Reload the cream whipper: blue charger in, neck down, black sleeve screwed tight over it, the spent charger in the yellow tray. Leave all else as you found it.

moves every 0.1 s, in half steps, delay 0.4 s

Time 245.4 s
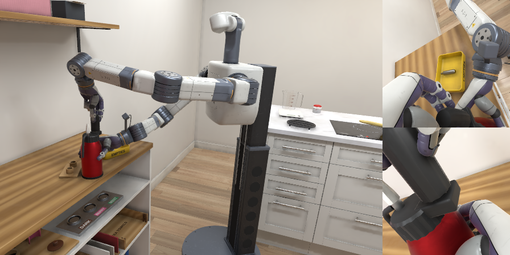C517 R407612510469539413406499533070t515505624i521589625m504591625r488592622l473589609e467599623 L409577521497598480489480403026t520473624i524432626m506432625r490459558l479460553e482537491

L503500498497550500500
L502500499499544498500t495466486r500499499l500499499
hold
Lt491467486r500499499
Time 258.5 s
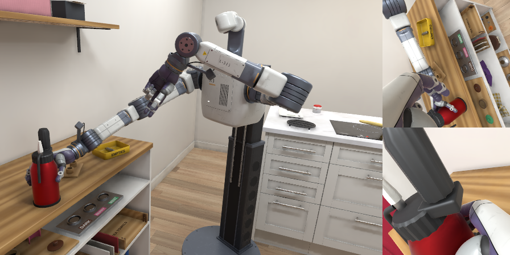C517 R387612459508542410401498490075t515502624i520592626m504593625r487593622l472588610e446577575 L473550460453574451526459413080t515501624i524406626m506406625r490460566l478461560e574530451

hold
hold
Ri500502499
hold
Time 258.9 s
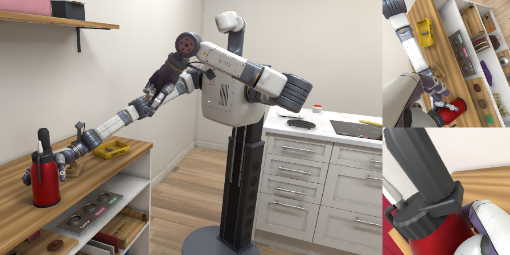C517 R387612459508542410401499490096t515487623i521607624m504606626r487604622l471604603e446576575 L473550460453574451526459413080t515501624i524406626m506406625r490460566l478461560e574530451

Ri500501499
Ri501500500
R500496507
R499488518
R496476535i500501500
R494466552i500501500
R492458566503500500500i499500500
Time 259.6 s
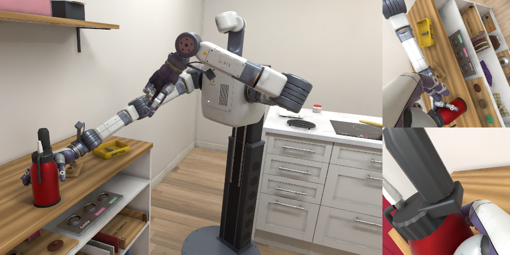C517 R387612459509542410401499490096t515488623i522607624m504606626r487607622l472604602e446576576 L473550460453574451526459413080t515501624i524406626m506406625r490460566l478461560e574530451

R489452573507500500500e447468589
R488436578516500501500i500499500e442436590
R489422586527500503500
R492410590537500503500
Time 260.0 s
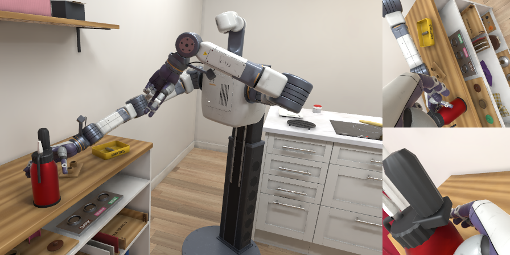C517 R386607466508542410400498490096t515487623i522607624m504607626r487607622l472604602e441577584 L473550460453574451526459413080t515501624i524406626m506406625r490460566l478461560e574530451

R495408591538500501500
R497420577536498501500
R496442555527498500500e488434534
R498466531517498500500
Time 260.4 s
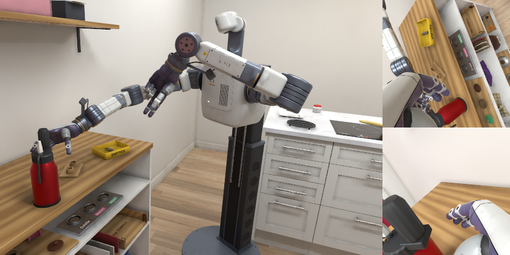C517 R384593484506556417400498491096t515487623i521605624m504607626r487607622l472604602e428563606 L473550460453574451526459413080t515501624i524406626m506406625r490460566l478461560e574530451

R497484512
hold
hold
hold
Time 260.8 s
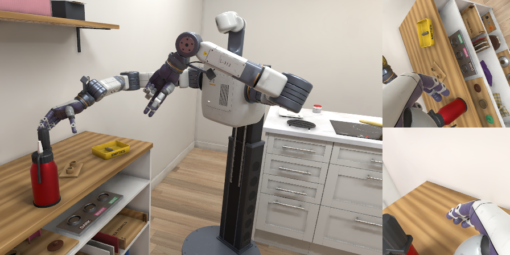C517 R384582496506569428400500491096t515487623i521606624m504607626r487607622l472604602e426552613 L473549460453574451526459413080t515501624i524406626m506406625r490460566l478461560e574530451

hold
hold
hold
R499502498
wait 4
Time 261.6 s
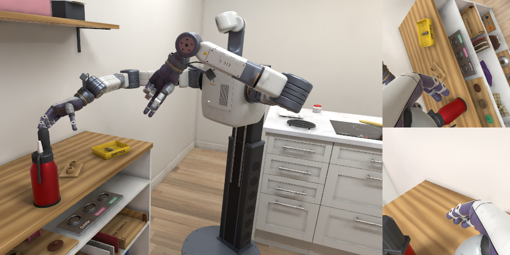C517 R383580497507570429400500490096t515487623i521606624m504607626r487607622l472604602e425549614 L473550460453574451526459413080t515501624i524406626m506406625r490460566l478461560e574530451

hold
hold
hold
hold
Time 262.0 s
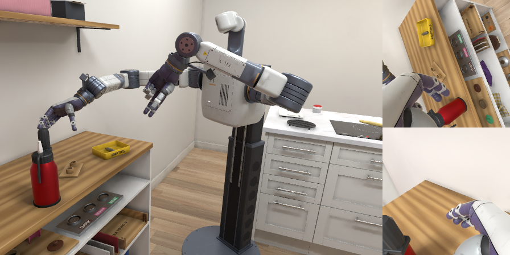C517 R383581497507570429400500490096t515487623i521606624m504607626r487607622l472604602e425549614 L473550460453574451526459413080t515501624i524406626m506406625r490460566l478461560e574530451

hold
hold
hold
hold
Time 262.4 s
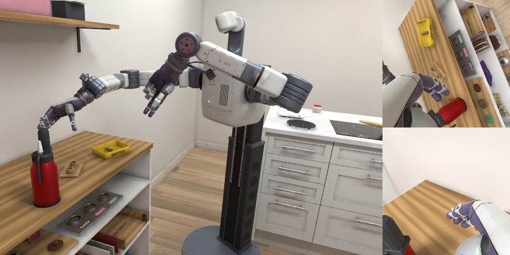C517 R383581497507570429400500490096t515487623i521606624m504607626r487607622l472604602e425549614 L473550460453574451526459413080t515501624i524406626m506406625r490460566l478461560e574530451

done
